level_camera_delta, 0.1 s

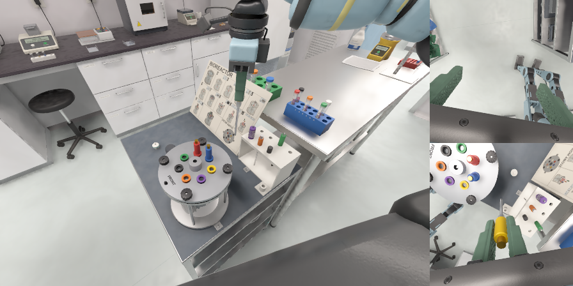R 59 216 373, 1 100 1, 19 -1 98, 16. L -457 232 28, 0 100 0, 96 0 27, 110. Base. Head -16 46. Camera 618, 0 72 69, 100 0 0

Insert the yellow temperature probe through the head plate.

R466498459499535501490 L500500500 E499500
